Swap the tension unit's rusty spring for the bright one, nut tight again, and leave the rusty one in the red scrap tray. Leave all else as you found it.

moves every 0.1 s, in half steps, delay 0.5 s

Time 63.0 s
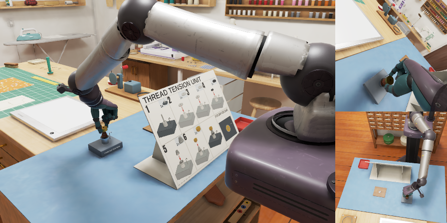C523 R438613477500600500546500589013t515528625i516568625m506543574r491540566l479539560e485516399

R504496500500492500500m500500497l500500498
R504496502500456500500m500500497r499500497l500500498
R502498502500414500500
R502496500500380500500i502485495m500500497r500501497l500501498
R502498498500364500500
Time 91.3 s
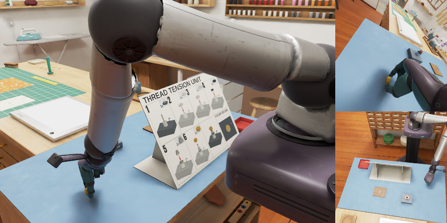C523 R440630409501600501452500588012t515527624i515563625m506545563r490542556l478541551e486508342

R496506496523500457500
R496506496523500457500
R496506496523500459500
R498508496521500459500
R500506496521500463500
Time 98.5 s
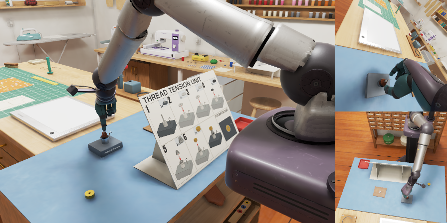C523 R438612476500600500470500595018t515523624i515570625m506543574r490540566l479539559e491500401

hold
hold
hold
R502500500t500504500i500495500
hold
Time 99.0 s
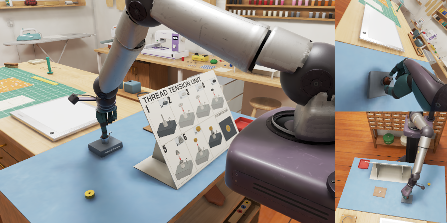C523 R438618476500600500470500595018t515523624i515570625m506543574r490540566l479539559e489504401

R502502500t500504500i500495500
Rt500504500i500494500
Ri500495500
Rt500503500i500494500
Rt500503500i500499499
Rt500504500
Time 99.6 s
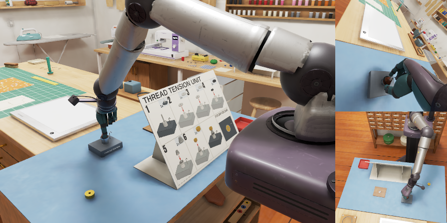C523 R438618476500600500470500595013t515527624i516566626m506543574r490540566l479539559e489505401

Rt500501500i501494499
Rt500505499i501489498m501500497r500500498l500500498
Rt500505498r500500497
Rt500506498i501489497m501500497l501500497
Rm500500497r500500497
Rm500500497r500500497l501501498
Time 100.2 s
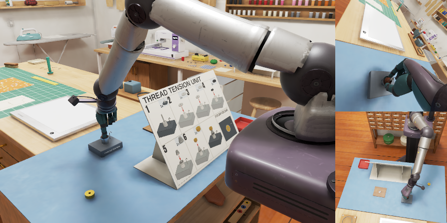C523 R438618476500600500470500595007t515531624i516563625m506543574r490540566l479539559e489505401

R504498498m500500497l500500498
R504488500m500500497r500500497l500500498
R502474500
R502454500t501506499m500500497r500501498l500501498
R502436500
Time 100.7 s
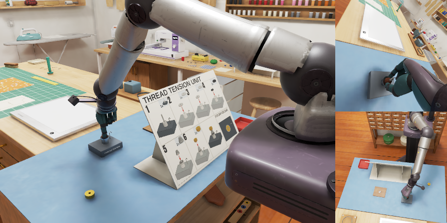C523 R438618476500600500470500595006t515531624i515561626m507544570r490540562l479539556e489505401

R504412500e532440503
R504392500500502502500m500501499r499501499l500501499e540428501
R504370502e550416499
R506356502500502500500e554412495
R510348502500502500500e560412492
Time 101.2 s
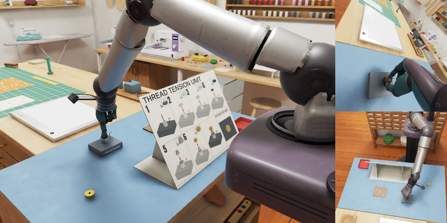C523 R438614477500600500470500595005t515531624i516560626m507544566r490541559l479540553e491501401

R516344504500504500500
R526344505
R536346507
R552354511498502500500
R571364518498504500500
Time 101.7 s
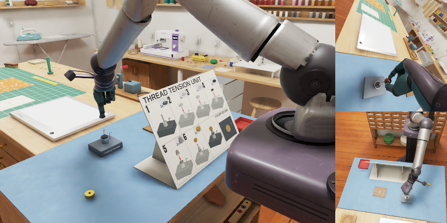C523 R438592477500600500471500596006t515531624i516559626m507545565r490542558l478541552e500485400

R597392525
R619424533500504498500t501507498i501493498
R637456538
R647478542500504500500
R651490542500504500500
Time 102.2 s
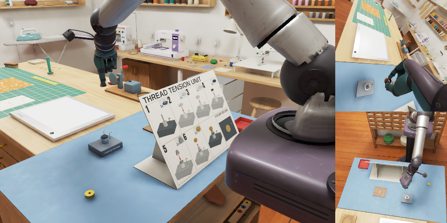C523 R444564478499600500473500596006t515531624i516559626m507545565r490542558l478541552e514470397

R653496542500504500500
R653498542500504500500
R655498542
R653498542500504500500
R653498542500504500500
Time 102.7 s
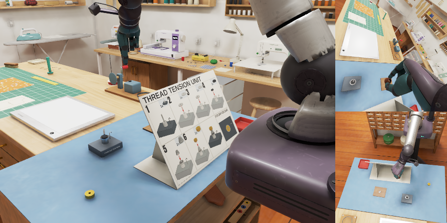C523 R467551485500600500475500597006t516531624i516559626m507545565r490542558l478541552e529460397

R653498542500504500500
R647500540500504500500
R609498529
R564498516
hold
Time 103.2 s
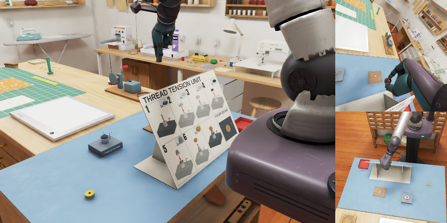C523 R496551493499600500477500597006t516531624i516559626m507545565r490542558l478541552e543456399

hold
hold
hold
hold
hold
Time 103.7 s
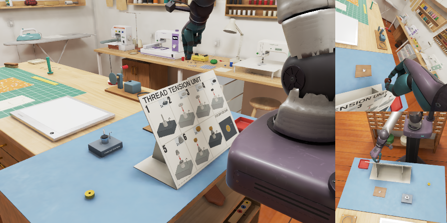C523 R518551500499600500479500598006t516531624i516559626m507545565r490542558l478541552e552454401

R500500496
hold
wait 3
R546498511500502500500
R591498524
R631498537500504500500
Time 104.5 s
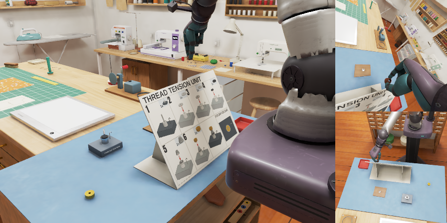C523 R518551500500600500479500598006t516531624i516559626m507545565r490542558l478541552e552454401

R649498540500504500500
R653498542500504500500
R653500542500504500500
R653498542500504500500
R653500540500504500500
R651506540e583522530
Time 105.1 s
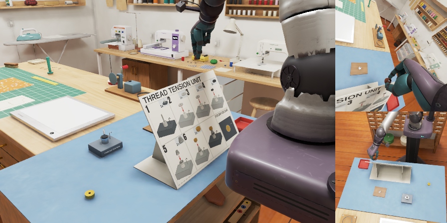C523 R531551503500600500481500598006t516531624i516559626m507545565r490542558l478541552e559454403

R647520538502504500500
R631550535
R613582529502504500500
R587614522500504500500
R564634514500504500500
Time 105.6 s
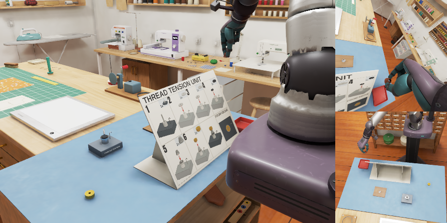C523 R559551512500600499483501599006t516531624i516559626m507545565r490542558l478541552e573457409

R544644509500504500500
R530650505502504500500
R518652502502504500500
R512654500502504500500
R506650498
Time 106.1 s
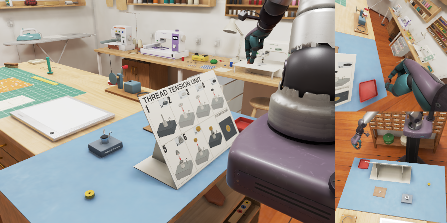C523 R582564519500600500485500599006t516531624i516559626m507545565r490542558l478541552e587466419

R502642496500504500500
R500626496
R498608496
R500584498502502500500
R500562496502502500500
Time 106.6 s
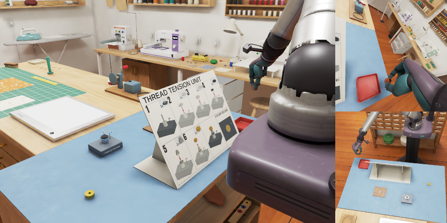C523 R588593520500600500488500599006t516531624i516559626m507545565r490542558l478541552e596482431

R500538498t499507498i501493498
R500522498
hold
hold
R500500496
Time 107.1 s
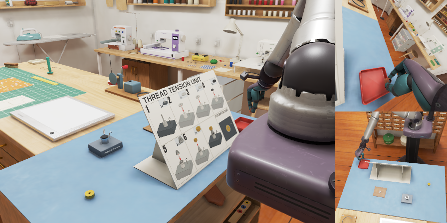C523 R588616520499600500489500599006t516531624i516559626m507545565r490542558l478541552e600496439

hold
Rt502507498
hold
hold
hold
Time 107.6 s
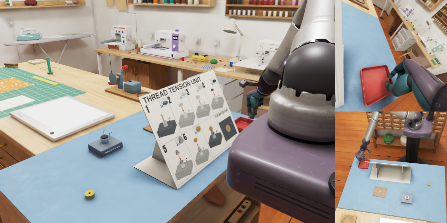C523 R588620520499600500490500599006t514531624i516560626m507545565r490542558l478541552e600498440

hold
R498498498
hold
hold
hold
R500510496
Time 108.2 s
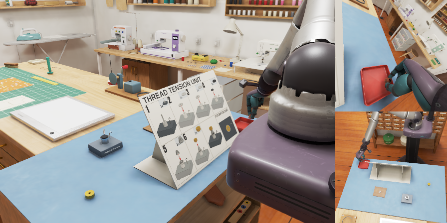C523 R587620520499600500490500599006t515531624i516560626m507545565r490542558l478541552e601498440

R500524496
R500542496
R500550498
R500546498
R500538498
R500528498
R500518498t500505499i501495499
R500512498t500502500i500498500
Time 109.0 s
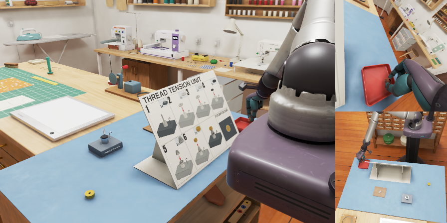C523 R587625520499600500490500599006t515531624i516560626m507545565r490542558l478541552e601502441

Rt500499500i500501500
Rt500497500i499503500
Rt500495500i499505500
R500500498t500491500i499511499m500498503r500500502l500499502
Rt500494500i500508499m500499505l501497503
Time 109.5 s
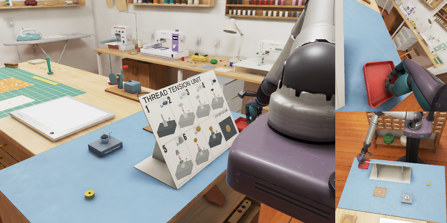C523 R587631520499600500490500599006t515531624i516560626m507545565r490542558l478541552e602507443

Rt500498500i500505499m499500505r500499506l501498505
Rm499500503
Ri500499500m500500505r500499505l500500503
R500490498m500499504l500500502
R500480498m500500502l500500502
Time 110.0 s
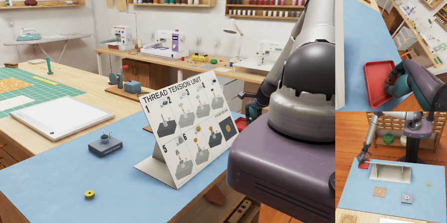C523 R587632520499600500490500599018t515523624i515569625m507543567r490542559l478540554e603507443

R500466498m500501501r500500501
R500454498m500501501
R500436496
R500418496
R500394496
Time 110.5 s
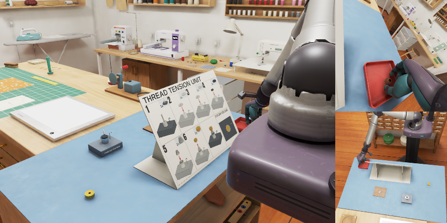C523 R587631520499600500490500599018t515524624i515570625m506543573r490540565l479539559e602507443

R500374498
R500360498
R500352498
R500350498
R500348498
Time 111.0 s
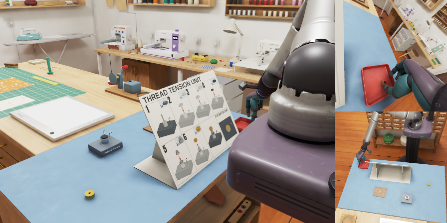C523 R587618520499600500490500600018t515524624i515570625m506544574r490540566l478539559e600497439

R500348496
R500348496
R500354496
R500362498
R498378498
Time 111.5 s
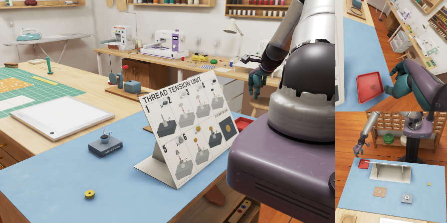C523 R587591520499600500490500600018t515524624i515570625m506544574r490540566l478539559e594478429

R498396498
R500420496
R500440496
R500458496
R500470498
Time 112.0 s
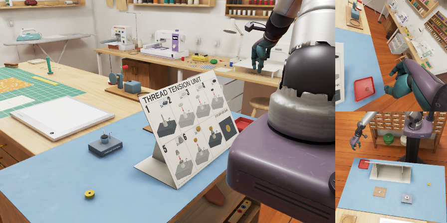C523 R587564520499600500490500600018t515524624i515570625m506544574r490540566l478539559e587466418

R500480498
hold
hold
hold
hold
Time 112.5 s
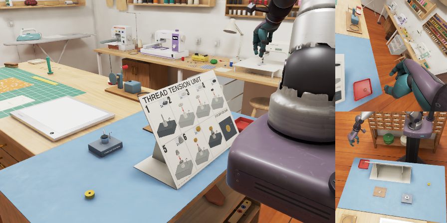C523 R587552520499600500490500600018t515524624i515570625m506544574r490540566l479539559e585462414

B500496500
B500485500
B501469500
B501455500
B501448500
B500449500
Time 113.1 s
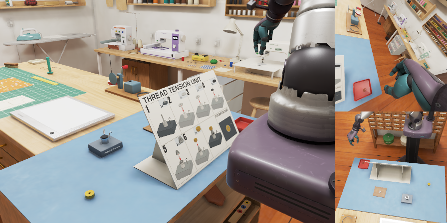C523 R587551520500600500490500599018t515524624i515570625m506544574r490540566l478539559e585462414

B500456500
B500470500
B501486500
hold
hold
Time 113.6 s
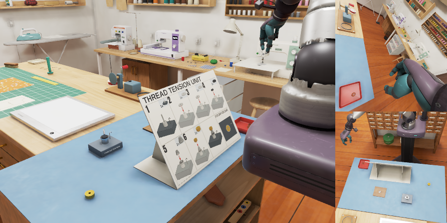C523 R602551537499600500490500600018t515524624i515570625m506544574r490540566l479539559e598462430

hold
hold
hold
hold
hold
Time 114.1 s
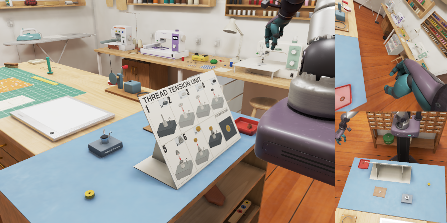C523 R606551543500600500490500599018t515524624i515570625m506544574r490540566l479539559e603461436

R480498493500502500500
R460498489500506500500
R424498484500508500500
R395498479500510500500
R369498475500512500500
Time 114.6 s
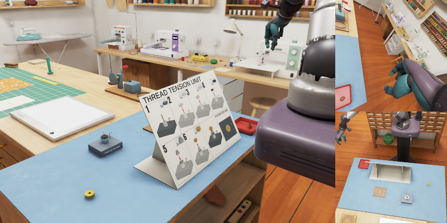C523 R606551543499600500490500599018t515524624i515570625m506544574r490540566l479539559e603462437

R357498472500512500500
R349498470500514500500
R347498470500514498500
R345496470502514498500
R345496470502514500500
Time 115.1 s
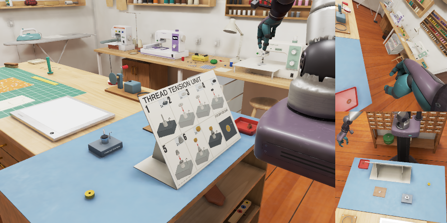C523 R593551541499600500495500600018t515524624i515570625m506544574r490540566l479539559e594459435

R345496468500514500500
R347498468500514500500
R347498470500516500500
R345498470500516500500
R345498470500516500500
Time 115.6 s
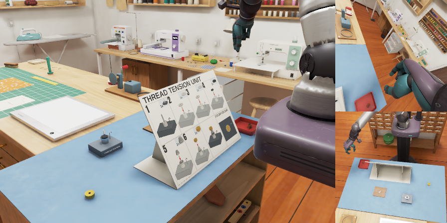C523 R563551536500600500504500600018t515524624i515570625m506544574r490540566l479539559e573457431

R345498470500516500500
R345498470502516500500
R347502472502516500500
R353520472500516500500
R363544474500516500500
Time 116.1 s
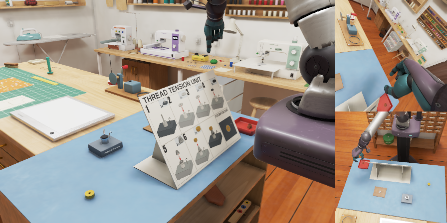C523 R534551530500600500514500599018t515524624i515570625m506544574r490540566l479539559e555459426

R383578477500516500500
R407608480500516500500
R434630486500516500500e423584522
R454644489500516500500
R470650493500516500500
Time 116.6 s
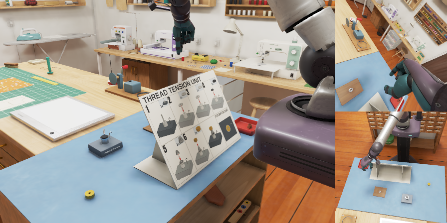C523 R505553525500600500525500597018t515524624i515570625m506544574r490540566l479539559e538467424

R482654494500514500500
R490656496500514500500
R496656498502514500500
R500652498502514500500
R502644498502512500500
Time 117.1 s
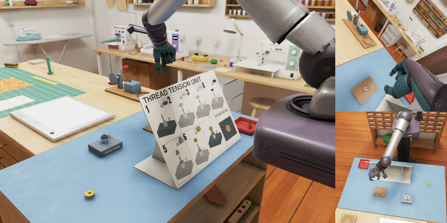C523 R490577522500600500535500594018t515524624i515570625m506544574r490540566l479539559e523483428

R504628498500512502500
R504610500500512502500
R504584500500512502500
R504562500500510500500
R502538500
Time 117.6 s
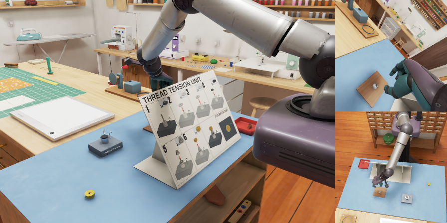C523 R489607522501600500544499590018t515524624i515570625m506544574r490540566l479539559e512503432

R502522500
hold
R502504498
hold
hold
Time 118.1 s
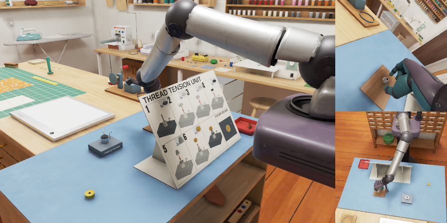C523 R489623522500600500550500587018t515524624i515570625m506544574r490540566l479539559e509517434

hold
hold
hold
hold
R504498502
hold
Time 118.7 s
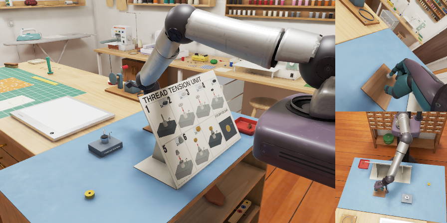C523 R489625522501600500550500586018t515524624i515570625m506544574r490540566l479539559e509518434

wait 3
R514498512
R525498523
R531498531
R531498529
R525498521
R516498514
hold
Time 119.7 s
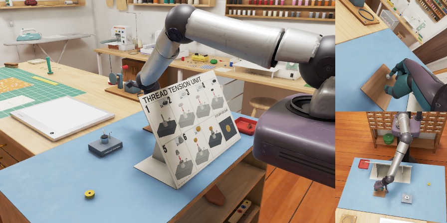C523 R490625523501600500550500586018t515524624i515570625m506544574r490540566l479539559e510518436

hold
hold
hold
hold
R502502498
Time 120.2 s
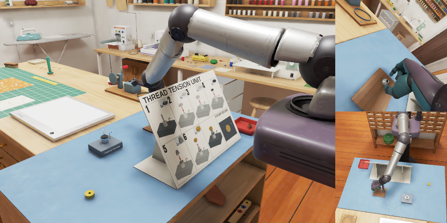C523 R494625527500600500550500586018t515524624i515570625m506544574r490540566l479539559e512518439

R504506496
R504510496
R504512496
R502514496
R502514496
R502514498
R502514498
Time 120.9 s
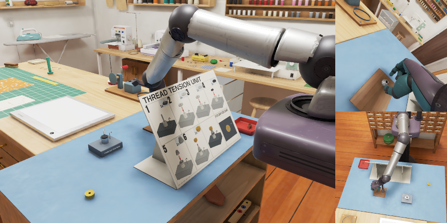C523 R494625527500600500550500586018t515524624i515570625m506544574r490540566l479539559e512519439

R502514500
R502512500
R502508500
hold
hold
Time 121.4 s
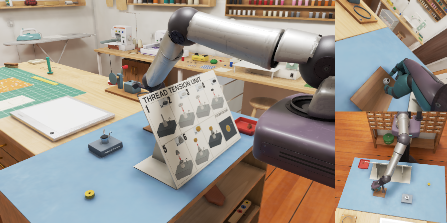C523 R494628527501600500550500586018t515524624i515570625m506544574r490540566l479539559e511521439

hold
R502500500t500504500i500496500
R502502498
Rt500504500i500495500
Rt500504500i500495500
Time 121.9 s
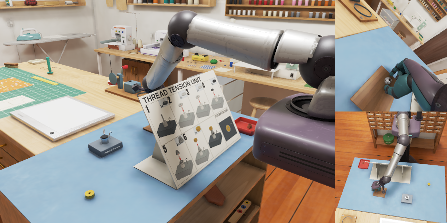C523 R494630527501600500550500586018t515524624i515570625m506544574r490540566l479539559e511522439

Ri500495500
Rt499504500i500495500
Rt500504500i501495500
Rt500501500i500498500
Rt501504499i501495498m500500499r500500499l500500499
R502500500t501506498i501493497m500500497r500500497l501500497
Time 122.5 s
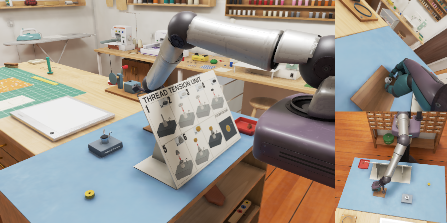C523 R494631527501600500550500586010t515529624i515564625m506544574r490540566l479539559e511523439

Rt500508498i501492498
Rt500508498m500500497r500500497
Rm500500497r500500497l501501498
Rt501508498m500500497l501501498
Rm500500497r500500497l500500498
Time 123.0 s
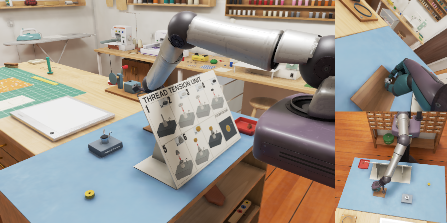C523 R494631527501600500550500586006t515531624i516560625m506544573r490540565l478539558e511523439

R502496500m500500497l500500498
R502490500
R502480500m500500497r500501498l500501499
R502470498
R502456498500498500500
R498440494500494500500r500501499l500501499
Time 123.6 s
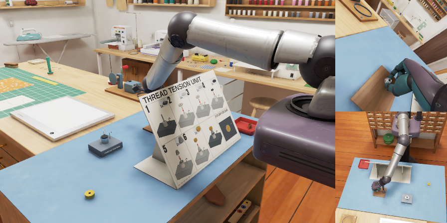C523 R494631527501600500550500586006t515531624i516560626m507544568r490540560l479539554e511523439

R488418486500490500500e510430484
R473400475500486500500
R453398457500486500500
R436406440500484500500
R420428424500484500500
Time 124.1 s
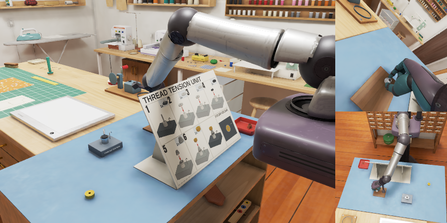C523 R494626527500600500550500587006t515531624i516560626m507544565r490541558l478540553e511518438

R408446412500482500500
R399468407500482500500
R395480405500482500500
R395492403498482500500
R395496403498482500500
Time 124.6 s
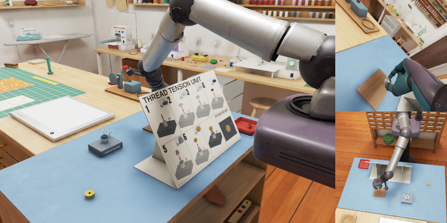C523 R487609520500600500542500591006t515531624i516560626m507544565r490542558l478541552e512503430

R395500403498482500500
R397502403500482500500
R401502407500482502500
R408504414500484502500
R420508426500484502500
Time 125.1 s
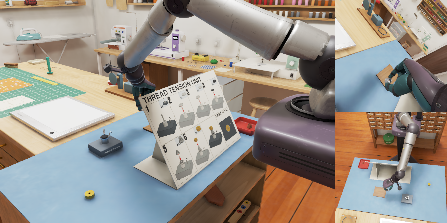C523 R467603502500600500531499595006t515531624i516560626m507544565r490542558l478541552e507501417

R432514438500486500500
R451516451500486500500
R467518465500488500500
R481514478500490502500
R492510490
